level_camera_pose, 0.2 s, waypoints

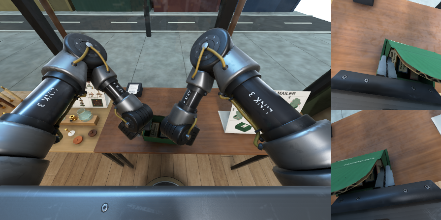R 97 545 311, 7 80 60, 99 1 -13, 2. L -119 545 336, 6 80 60, 100 -1 -9, 2. Base. Head 0 52. Camera 698, 0 79 62, 100 0 0
R524636328507580560599501487002 L470636334506580560600499491002 B500500500 E500500

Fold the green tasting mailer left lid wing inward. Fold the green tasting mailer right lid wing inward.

R524636328507580560599501487001 L470636334506580560600499491020
